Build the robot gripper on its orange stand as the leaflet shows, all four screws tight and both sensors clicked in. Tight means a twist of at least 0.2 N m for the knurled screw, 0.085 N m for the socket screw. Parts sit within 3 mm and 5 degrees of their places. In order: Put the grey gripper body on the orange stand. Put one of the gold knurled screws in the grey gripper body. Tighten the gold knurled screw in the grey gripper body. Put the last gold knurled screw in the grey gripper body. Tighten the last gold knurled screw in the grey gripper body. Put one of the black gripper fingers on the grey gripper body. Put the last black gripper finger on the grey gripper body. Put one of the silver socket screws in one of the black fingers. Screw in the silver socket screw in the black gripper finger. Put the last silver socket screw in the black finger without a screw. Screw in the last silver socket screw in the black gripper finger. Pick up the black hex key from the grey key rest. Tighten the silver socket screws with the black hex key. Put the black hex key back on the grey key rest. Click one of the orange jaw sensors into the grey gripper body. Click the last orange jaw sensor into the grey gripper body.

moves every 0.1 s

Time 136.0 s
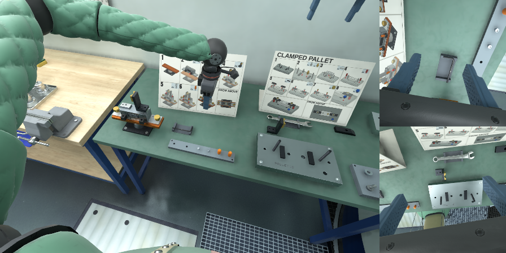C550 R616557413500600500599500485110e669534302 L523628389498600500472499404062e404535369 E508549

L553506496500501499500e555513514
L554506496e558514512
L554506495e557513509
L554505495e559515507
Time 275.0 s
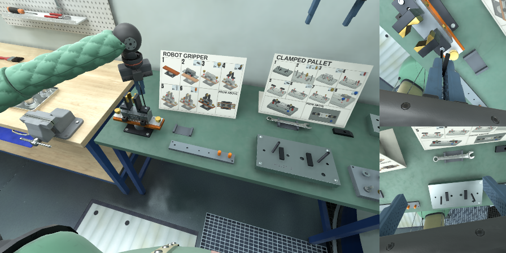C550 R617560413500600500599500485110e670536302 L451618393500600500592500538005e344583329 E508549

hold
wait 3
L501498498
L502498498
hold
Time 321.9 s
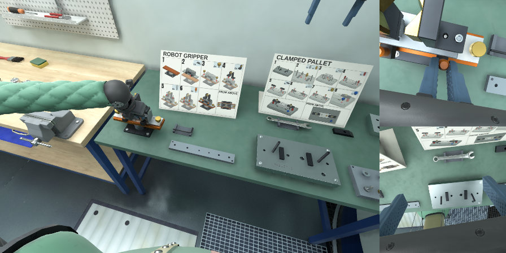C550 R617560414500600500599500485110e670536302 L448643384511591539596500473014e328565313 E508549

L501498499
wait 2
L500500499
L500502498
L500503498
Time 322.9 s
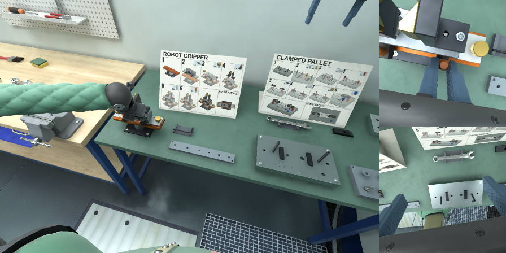C550 R617560414500600500599500485110e670536302 L448645384510591539596500473014e329566314 E508549

L501504499
L501503499
L500503499
L500503499
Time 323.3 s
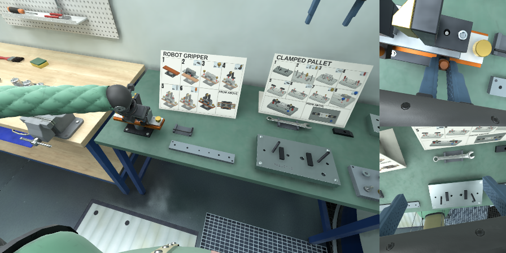C550 R617560414500600500599500485110e670536302 L448648384511591539596500473014e329567314 E508549

L500503499
L501502499
hold
hold
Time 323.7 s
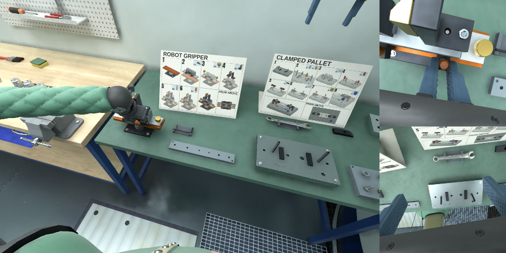C550 R617560414500600500599500485110e670536302 L448648384510591540596500473014e329568314 E508549

hold
L501500499
L501499499
L501498499
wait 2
L501498499500500500515
hold
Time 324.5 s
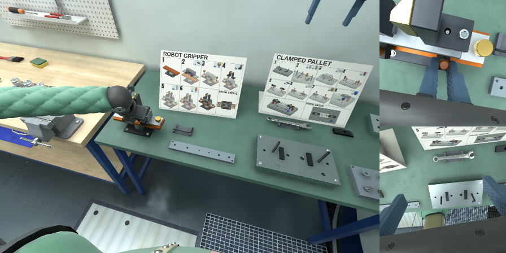C550 R617560414500600500599500485110e670536302 L448648384510591540596500474014e329568314 E508549

hold
hold
L500495498
L499488495
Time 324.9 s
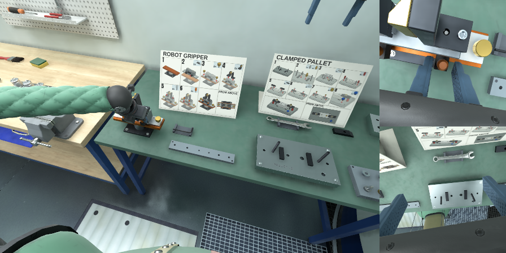C550 R617560414500600500599500485110e670536302 L448648383510591539596500474029e329567313 E508549

L497479490499500499500e498490498
L495471486498500500500
L492463483496500501500
L489458479493500502500
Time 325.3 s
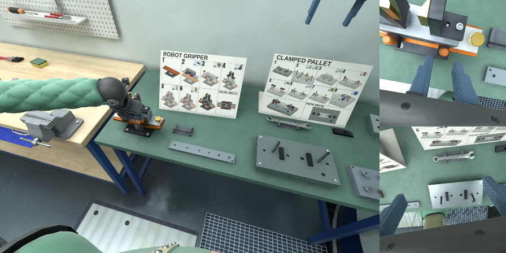C550 R617560413500600500599500485110e670536302 L446636378510593537596500473029e325562309 E508549

L486456478490500502500
L485457479489500503500
L487463482490500503540
L492474487492500502540
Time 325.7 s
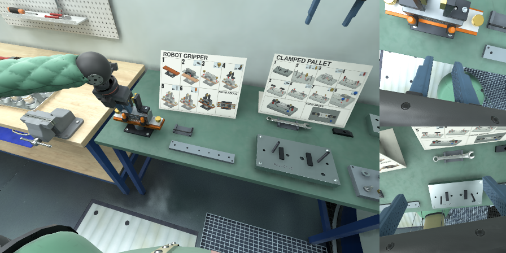C550 R617560414500600500599500485110e670536302 L440619370507597523596499473029e322556303 E508549

L495484492495500502540
L498493496498500501540
L500498498499500500540
L500499499500500500540
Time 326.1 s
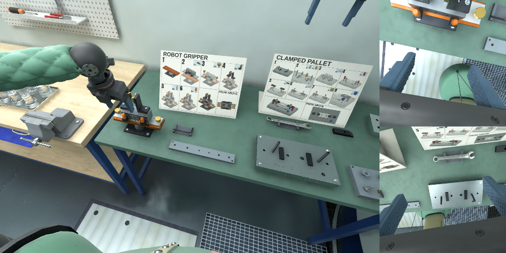C550 R617560414500600500599500485110e670536302 L438615368506598519596499473088e321555302 E508549

L500498499500500500523
Le504497507
hold
hold
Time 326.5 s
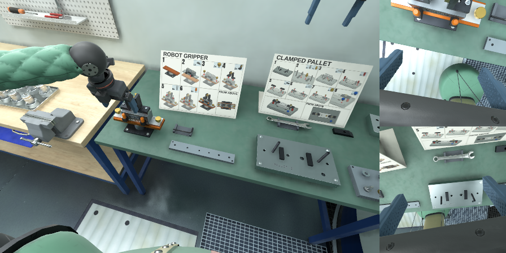C550 R617560414500600500599500485110e670536302 L438615368506598519596499473110e321554302 E508549

hold
hold
hold
hold
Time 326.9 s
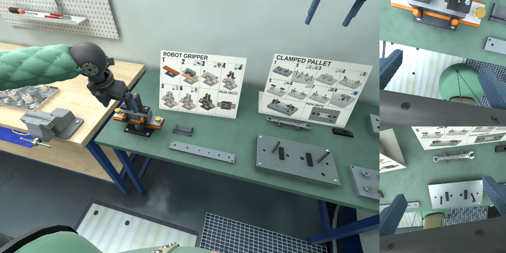C550 R617560414500600500599500485110e670536302 L438615368506598518596499473110e321554302 E508549

hold
hold
hold
hold
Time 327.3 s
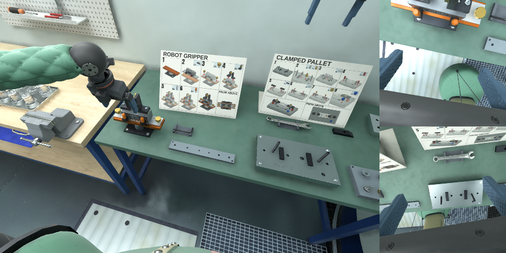C550 R617560414500600500599500485110e670536302 L438615368506598518596499473110e321554302 E508549

done
